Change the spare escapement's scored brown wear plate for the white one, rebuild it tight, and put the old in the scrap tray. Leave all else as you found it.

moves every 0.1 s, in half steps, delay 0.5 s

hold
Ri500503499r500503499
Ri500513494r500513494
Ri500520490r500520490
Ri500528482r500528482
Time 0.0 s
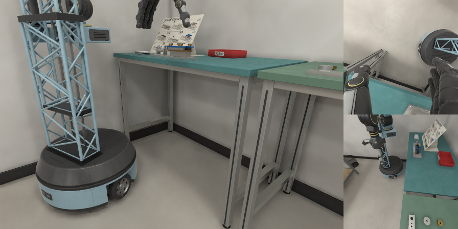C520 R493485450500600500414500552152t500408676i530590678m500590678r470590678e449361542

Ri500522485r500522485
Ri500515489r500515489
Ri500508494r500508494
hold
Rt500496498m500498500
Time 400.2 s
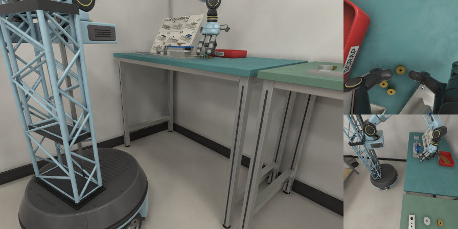C520 R559522561500600500453500412036t500470658i530624657m500528660r470625657e459394570

Rt500502500m500499501
Rt500505500m500495500
Rt500509500m500492500
Rt500501500m500499500
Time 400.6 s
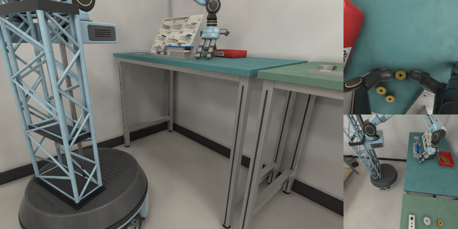C520 R559525561501600500453500412036t500470658i530624657m500528660r470625657e460396571

R500500500t500503499i500496503m500495498r500496503
Rt500505497i500493506m500492496r500493506
Rt500506497i500493506m500489495r500493506
Rt500506498i500492506m500491497r500492506
Rt500506498i500492506m500491497r500492506
Ri500492506r500492506
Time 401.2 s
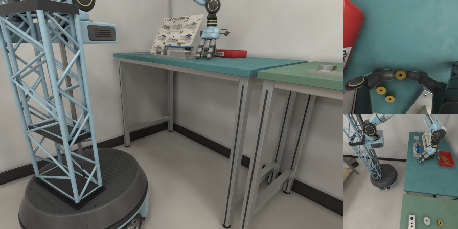C520 R559525561501600500453500412024t500475658i530624657m500523660r470625657e459396571

Rt500507498i500492506m500491497r500492506
Rm500490496
Ri500492505r500492505
R502494502
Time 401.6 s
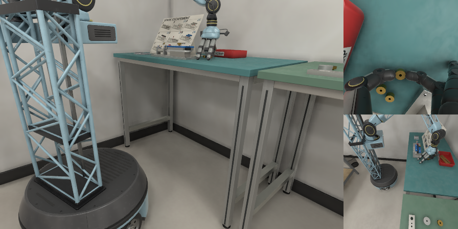C520 R558524561500600500453500412020t500476657i530619662m500520658r470619661e459396571

R502480502i500492505m500489495r500492505
R502454502i500492505r500492505
R500428500t500504498i500492505m500492497r500492505e476466489
R494404500t500503499i500492505m500495498r500492505
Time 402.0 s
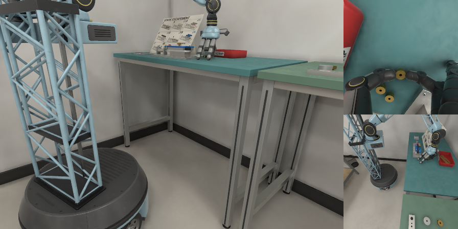C520 R558524561500600499453499412020t500477657i530615665m500520659r470616664e459396571

R484396499i500492504r500492504
R452408494500494500500i500493503m500493497r500492504
R418432487500490500500t500505498m500492496
R390462486500486502500i500497502m500491496r500496502
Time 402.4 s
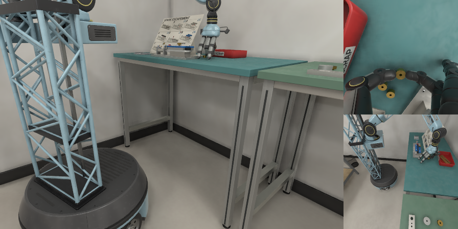C520 R559518561500600500453500412020t500477657i530607670m500520659r470607670e456392570

R385486484498486502500t500506497i500498501m500490495
R397506484498488502500t500507497m500489495e426458487
R416516489498492502500e444472492
R450522494498494502500t500506498m500490496e474490499
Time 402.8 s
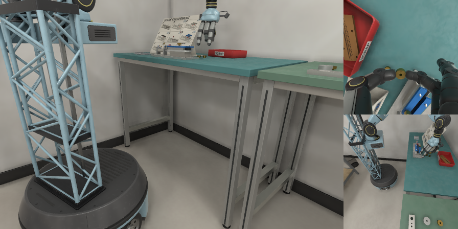C520 R554500561501600500454501411020t500477658i530598675m500521659r470599674e449382566

R480526497t500506497m500489495
R498522500t500506498m500490496
R500516500t500503499i500499500m500494498r500499500
R500508498i500501500m500495498
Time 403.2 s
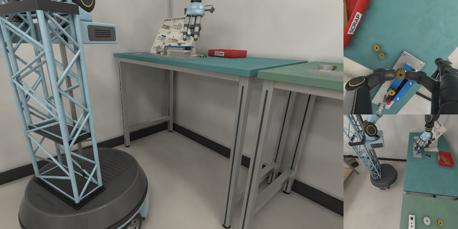C520 R530496557501600501464501407020t500477658i530595676m500520659r470595676e429367561

R500506498i500502499r500501499
Rr500503499
Ri500502499
hold
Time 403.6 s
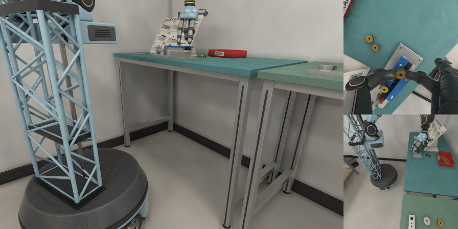C520 R526501557500600500465500406020t500477658i530594676m500520659r470595676e429368562

hold
R504506500
R508510498
R508512498
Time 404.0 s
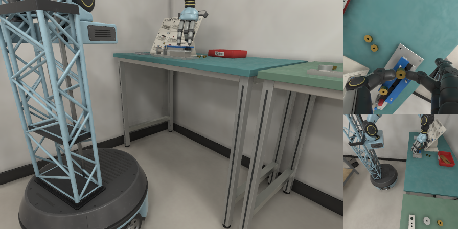C520 R526502557500600500465500406020t500477658i530597675m500521660r470597675e430369562

R504508498
R500506500
R500504500
R500504500
R500504500
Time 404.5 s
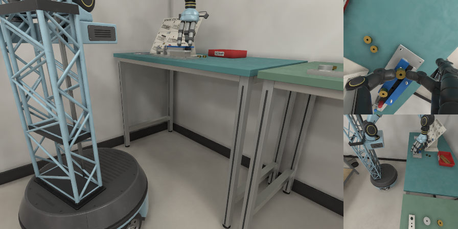C520 R527503556500600500465500406020t500477658i530597675m500521660r470597675e431369562

R500504500
R500504500
R500504498
R500504498
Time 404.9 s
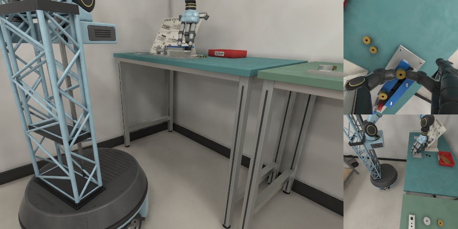C520 R527505557500600500465500406020t500477658i530597675m500521660r470597675e432370563

hold
Rm500493497
Rt500504498i500499500m500492496r500499500
Rt500505498i500499501m500491496
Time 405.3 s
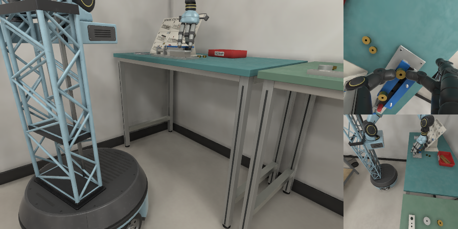C520 R527506557500600500465500406020t500477658i530597675m500521660r470597675e432370563

R500500500500506500500t500504498i500497501m500494497r500497501
R500500500500528500500t500503499i500499501m500495498r500499501
R500500500500550500500i500500499r500501500
R500500500500562500500t500504498i500502499m500494497
R500500500500562500500t500505498i500501500m500493497r500500499
R502500500500540500500m500492496r500499500
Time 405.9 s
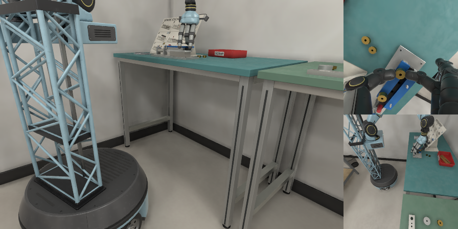C520 R527506557500600500464500407020t500477658i530596676m500520659r470596675e432371564

R500498500500516500500t500506497i500498501m500491495
Rt500507497m500490495
Rm500488494
R502500498t500506498m500491496
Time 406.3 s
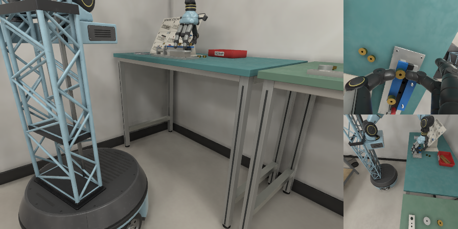C520 R527506557500600500434500424020t500476658i530596675m500520659r470596676e430374567

Rt500502499i500501500m500497499
Rt500499500m500501500
hold
Rt500499500m500501500
R500500500t500499500
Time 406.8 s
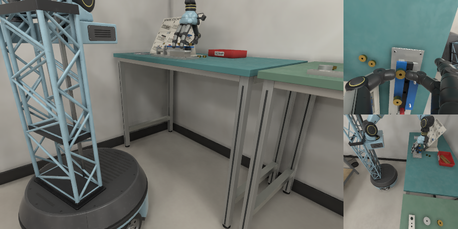C520 R527506557500600500426500433020t500477658i530594676m500520659r470595676e429376570

Rt500496500m500503500
Rt500493500i500509495m500507500r500510495
Ri500517490r500516491
Rt500496500i500518489m500504500r500517490
Rt500499500i500518488r500516490
Ri500513490r500512492
Ri500510492r500510493
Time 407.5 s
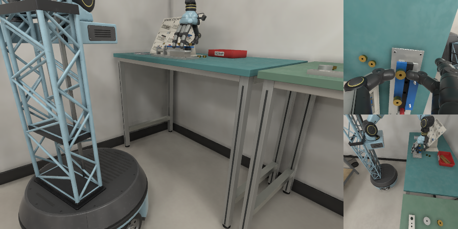C520 R527506557500600500426500433026t500474658i530596676m500523660r470595676e429376570

Ri500506495r500507494
hold
R500498500r500502498
R500494500r500505496
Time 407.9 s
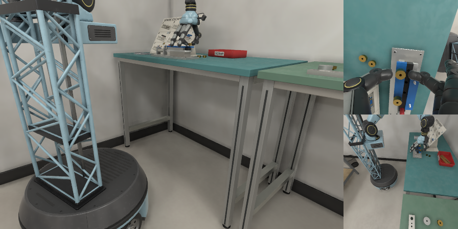C520 R527506557500600500426500433036t500469658i530616664m500528660r470615664e429376570

R500486500r500505496
R500478500r500503497
R500464498e484488493
R500452498r500501499e480484491
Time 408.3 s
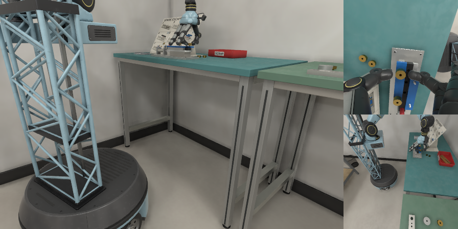C520 R527506557500600500426500433036t500469658i530624657m500528660r470621661e429376569

R500458500
R500470500
R500486500
Rr500502498
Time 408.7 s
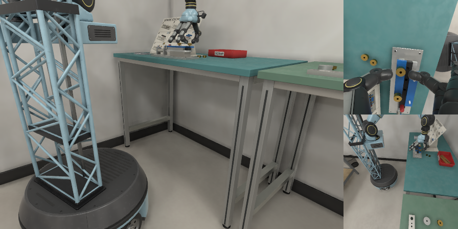C520 R527503557500600500426500433036t500469658i530624657m500528660r470624658e428375569

hold
hold
hold
hold
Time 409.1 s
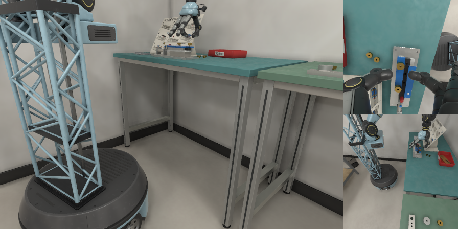C520 R527495557500600500426500433036t500469658i530624657m500528660r470624658e425372567

Rt500493507m500507507
Rt500476518m500526518
Rt500453520m500548519
Rt500451513m500553511
Rt500459502
R500500500t500476497m500518498
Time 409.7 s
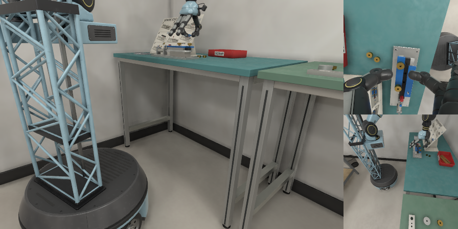C520 R527495557500600500426500433038t500468659i530624657m500529661r470623659e425372567

hold
Rm500502499
R500500500500496500500t500501499m500499499r500502498
R500500500500478500500t500505500m500495500
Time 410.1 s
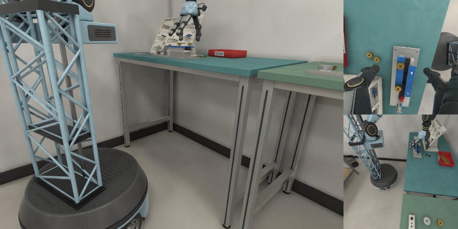C520 R527495556500600500426500433133t500424679i530624657m500580680r470623659e425372567

R500500500500458500500t500508500m500492500
R500498500500440500500t500510499m500490500
R500498500500426500500t500510499m500490499
R500498500500414500500t500509499m500490499
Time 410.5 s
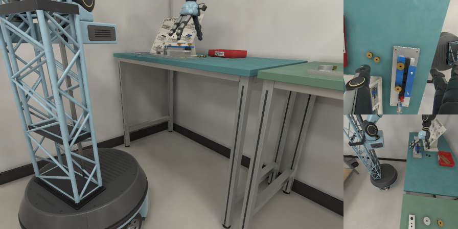C520 R527495557500600500426500433152t500407676i530624657m500590678r470623659e425372567

R500500500500406500500t500507500m500490500e518468455
R500498500500402500500t500506500m500489500
R500498500500402500500t500506500m500489500
R500498498500402500500t500507500m500488500
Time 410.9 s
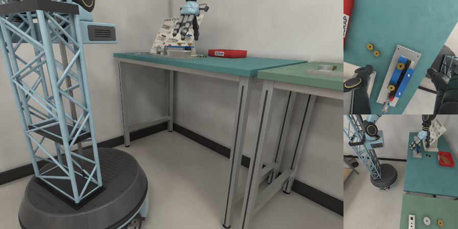C520 R527495557500600500452500412140t500417676i530624657m500580678r470622659e427368563

R500498498500402500500t500508499m500488500
R500498500500402500500t500508499m500488500e520480459
R500498500500402502500t500508500m500488500
R500500500500402502500t500508500m500488500
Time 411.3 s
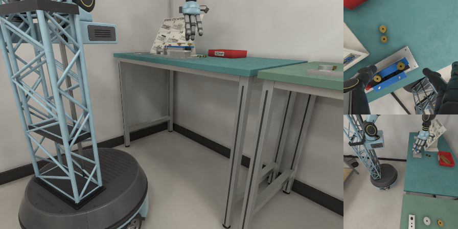C520 R527495557500600500519500402119t500426676i530624657m500567678r470622659e431362553

R500500500502404500500t500509500m500488500
R500498500502404500500t500510500m500488500
R500498500500402500500t500510500m500488500
R502498500500402500500t500510500m500488500
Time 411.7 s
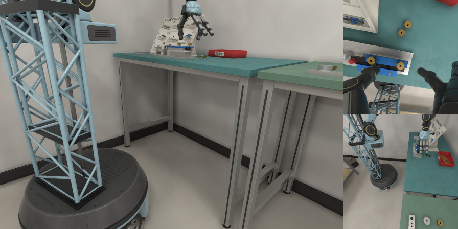C520 R527495556500600500579500439096t500434676i530624657m500553678r470622659e435356543

R500500500500402500500t500510500m500489500e515494473
R500500498500402500500t500511500m500495500
R498500500500402500500t500512500m500496500
R500498498500402500500t500512500
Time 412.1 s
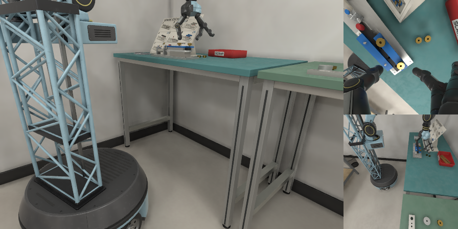C520 R527494556500600500600500506073t500443676i530624657m500539678r470622659e440353535

R500498500500402500500t500512500
R500498500500402500500t500508500
R500500500500402500500t500503499i500499501m500494499r500502498
R502500498500402500500t500501500i500501500m500500501
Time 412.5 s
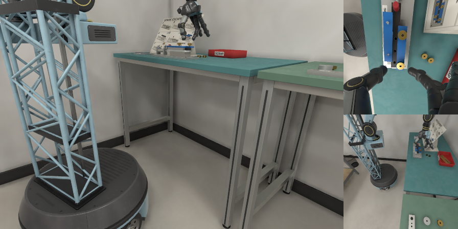C520 R527495556500600500571500570051t500454676i530624657m500529678r470622659e443351528

R502500500500404500500t500504500m500501500r500503497
R500498500500408500500t500503499i500499500m500498499r500503497
R500502500500428500500t500501500i500499500m500501500
R500506500500454500500t500502500
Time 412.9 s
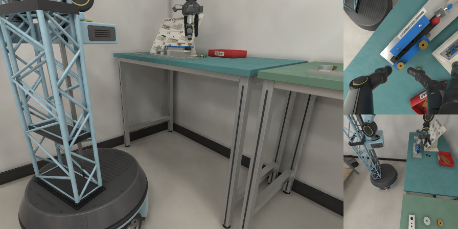C520 R527494556500600500507500600038t500466676i530624657m500527678r470622659e447350521

R500510500500480500500t500503500i500503497m500497500r500503497
R500510500500494500500t500507499i500501499m500489497r500499500e504504510
R500508500t500501500i500505496m500501500r500505496
R500506500r500503497
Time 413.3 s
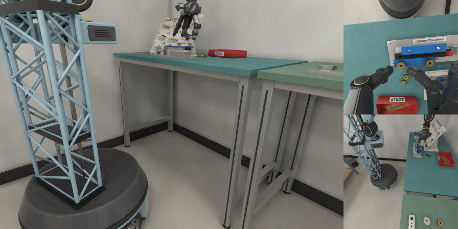C520 R527494556500600500442500582033t500469675i530622659m500525677r470621660e450349515

R500504498i500505496r500507494
Ri500504496m500504501
hold
hold
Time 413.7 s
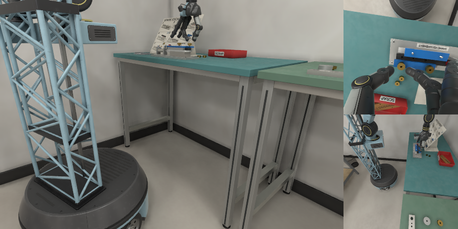C520 R528496556500600500431500572025t500472675i530619662m500520677r470618663e452350515

R498506502m500499500
R496516502t500501500m500497499
R498520502t500507498i500496504m500488496r500498502
R500518500t500499500i500501500m500499500r500500499
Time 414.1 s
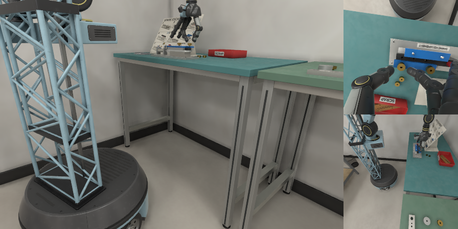C520 R528497556500600500431500573032t500471675i530623658m500526678r470624658e452350515

R500512500t500506499i500497503m500491498r500498501
Rt500499501i500501499m500506502r500502498
Rt500499501m500505502r500505496
Rm500507502r500505496
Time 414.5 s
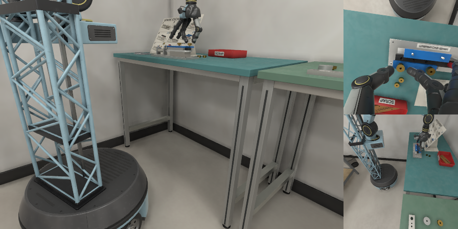C520 R527499556500600500431500573028t500472675i530624657m500523677r470624657e453351516

Rt500505501i500504496m500495501r500505495
hold
hold
Rt500506499m500496499
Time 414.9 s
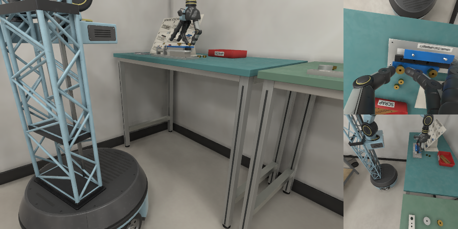C520 R527501557500600500431500573024t500474675i530623659m500521677r470620661e454352517

Rt500508499m500494498r500504496
Rt500510498m500492497
Rt500512497m500490496
Rt500513496m500488495
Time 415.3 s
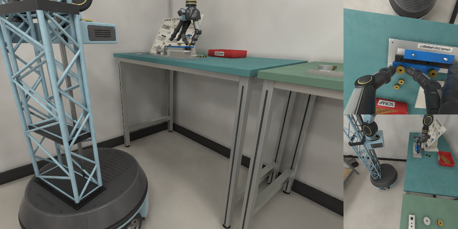C520 R527501556500600500431500573022t500476677i530623658m500521679r470622659e454352517

Rt500514495m500486494
Rt500514493m500484493
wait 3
R498500502500540500500
R498500502500580500500
R498498502500600500500t500500501m500496500
R498498502500600500500m500494500
R498500502500600500500t500501501m500492500
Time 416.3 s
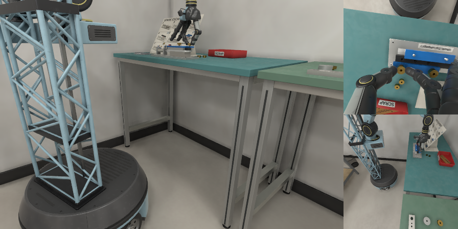C520 R527501556500600500431500573019t500479676i530623658m500521678r470623659e454352517

R498500502500600500500t500504500m500489498
R500500500500600500500t500507499m500488497
R500500498500600500500t500509498m500488496e481508537
R500502498500600500500
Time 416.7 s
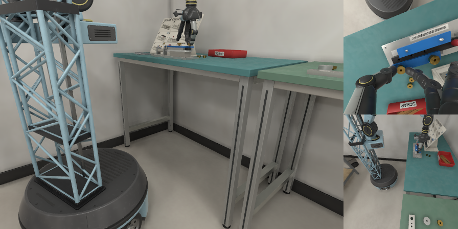C520 R527501556500600499479501598021t500478676i530623658m500522679r470623659e452352521

R500502500500598500500
R500502500500598500500t500502497m500498497
R500502498500600500500m500499497
R500502500500600500500t500504495m500500497
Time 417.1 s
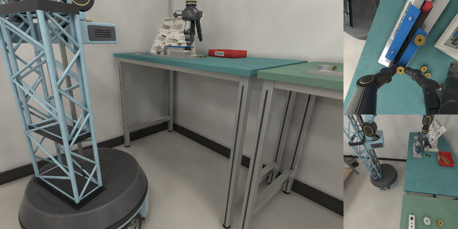C520 R527501557500600500550500587019t500477677i530623658m500519680r470623659e448353527

R500500500500598500500t500505496m500496497e474514541
R500498500500598498500t500506497m500494497
R500500500500600498500t500506499m500491498
R500500500500600500500
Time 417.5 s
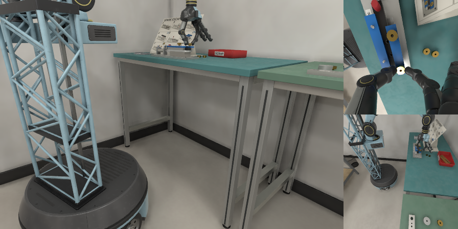C520 R527501556499600500597501523020t500478676i530623658m500521678r470623659e444355536

R500500500500598500500
R500500500500598500500t500500503m500496501e476526551
R500502498500598500500t500500504m500494502
R500502500500598500500m500492501
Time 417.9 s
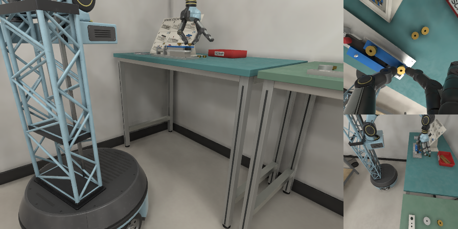C520 R527501557500600501588500453019t500479674i530623658m500521677r470623659e438358545

R500504500498600500500t500502502m500490499
R498504500498600500500t500505499m500489496
R498504502500598500500t500507496m500491495
R500504500500596500500e480544549
